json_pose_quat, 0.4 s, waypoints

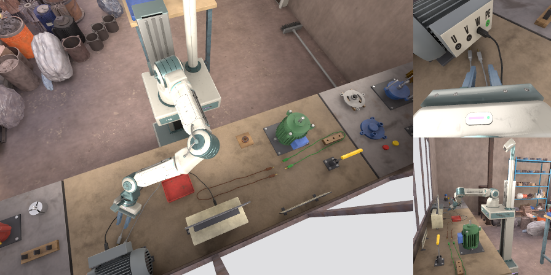R 561 -411 57, 56 -54 -63, -69 -72 1, 28. Base. Camera 689 -75 1044, -37 16 -92, 35 94 2
{"arm": {"position": [0.561, -0.411, 0.057], "rotation": [0.165, 0.839, -0.333, 0.398], "gripper": 0.028}, "base": [0.000, 0.000, 0.000]}

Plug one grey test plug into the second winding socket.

{"arm": {"position": [0.607, -0.449, 0.065], "rotation": [0.100, 0.877, -0.198, 0.427]}}
